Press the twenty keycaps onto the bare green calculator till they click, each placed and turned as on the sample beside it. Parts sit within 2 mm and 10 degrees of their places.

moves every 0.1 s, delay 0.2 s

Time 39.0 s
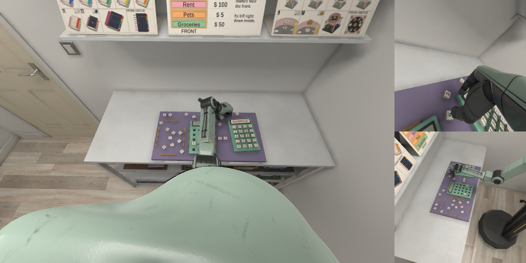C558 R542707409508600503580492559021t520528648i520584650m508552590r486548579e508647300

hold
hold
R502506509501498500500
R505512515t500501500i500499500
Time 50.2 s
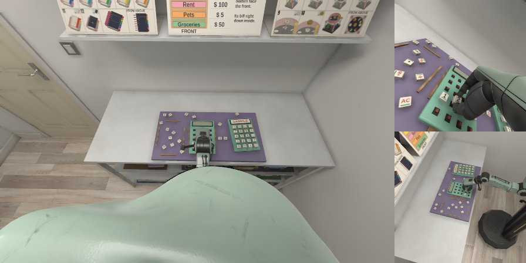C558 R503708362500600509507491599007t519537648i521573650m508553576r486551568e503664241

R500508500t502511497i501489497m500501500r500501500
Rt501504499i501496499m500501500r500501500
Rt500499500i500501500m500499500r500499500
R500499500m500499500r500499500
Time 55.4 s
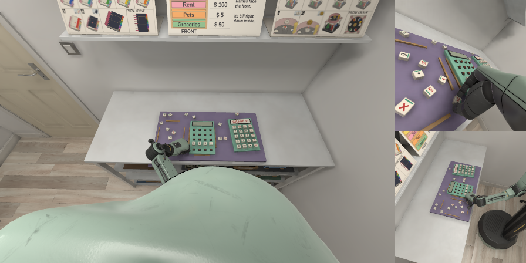C558 R475718351507600505578491562007t519537649i521573650m508552587r486548577e497663253

R500471501500501500500m500500496r500500497
R504474507500508500500i502485496m500500496r500501497
R508481517500516500500m500500496r500501497
R514489531499519500500t501514496i502485495m500500496r500501497
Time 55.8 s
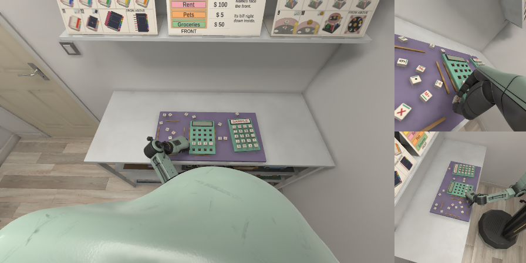C558 R476710351507600505578491562006t520538649i521574650m508552583r486548573e497663254

R519495542499519500500t501513497i502487496m500500497r500501497
R522499546500519500500t501511497i502489497m500501497
R522499545500518499500t501510497r500501498
R521500541500517499500i501491497m500502499r500502499
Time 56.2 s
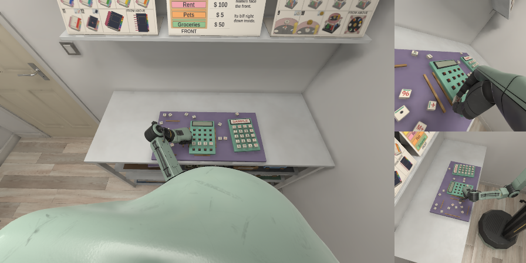C558 R482704363507600503592492539006t519538649i521573650m508552578r486550570e490660269

R519501538501516500500t501509498
R515504532501516500500i501492498
R511507523500516500500t502511497i502490497
R507508515500514500500t502513497i502488497
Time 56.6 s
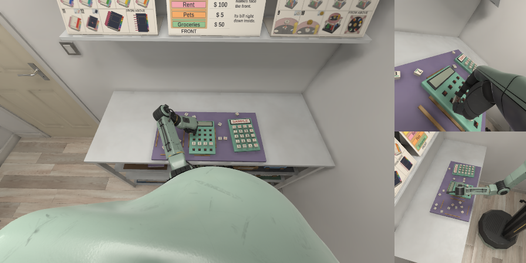C558 R490704379508600500598492516007t519538649i521574650m509554576r486551568e486651292

R504505507t502512497i502488497
R500501502501502500500t501511497
Rt501510497i501489497
Rt501509497i501491497
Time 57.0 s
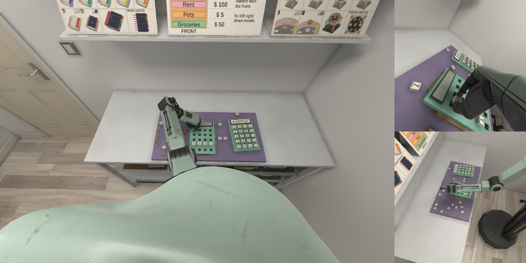C558 R494708388508600498599492494007t520538649i521574651m509554576r486552568e484642305

R500501500t501508498
R500505500500499499500
R500509499t501511497i501490497
R500509499t502514496i502488496
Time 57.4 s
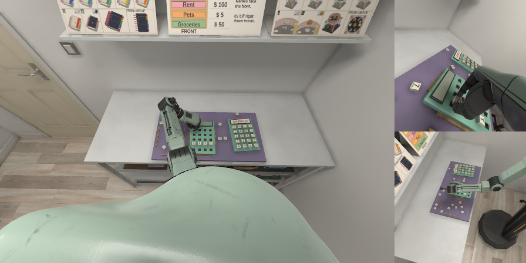C558 R494708389508600499599492494007t519538649i521574650m509554576r486552568e484642305

R500506500t501509498i501492498
Rt500502500i500498500
Rt500499500i500501500
Rt500499500
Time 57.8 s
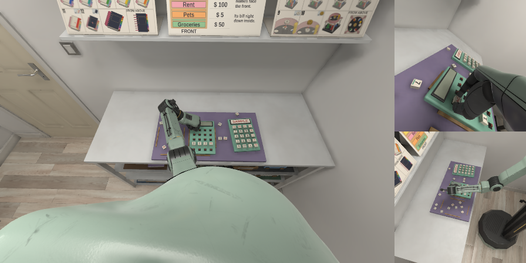C558 R494711388509600499599491494007t519538649i521573650m509554576r486552568e484642306

R499499499t500499500i500501500
R499498500t500499500i500501500
R499495500t500496500i499504500
R502490500t500493499i499507499m500498504r500498504
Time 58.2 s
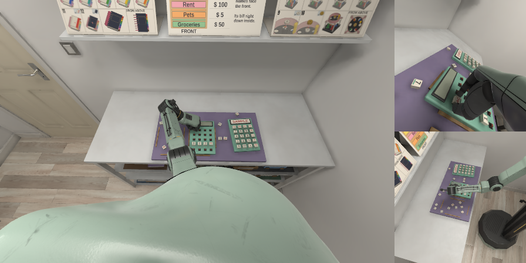C558 R494711388509600499599491494010t519536649i521575650m509554576r486552568e484642305

R507488499t500494500m500499504r500499506
R516493496t500497500m500499509r500499506
R520501495m500500504r500499506
R513507497r500498505
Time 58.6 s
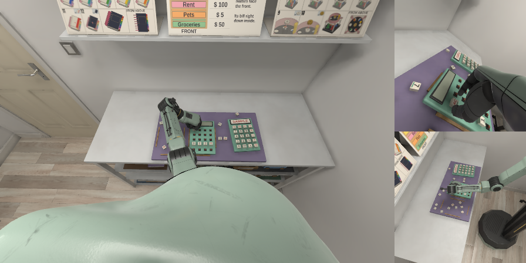C558 R495708388509600499599491495017t519531649i520580650m509553578r486551570e485643304

R504508499m499500503r500498505
R502501500m499500503
R504499499t501500500
R503504500m500500503
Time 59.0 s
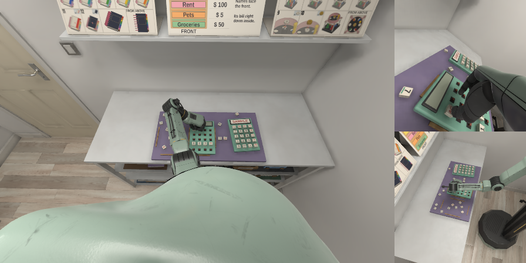C558 R500708387509600500599491495020t518529649i520583650m508553584r486549578e487645303

R501508500
R501508499500500500500m500500503
R501507499t502501500
hold
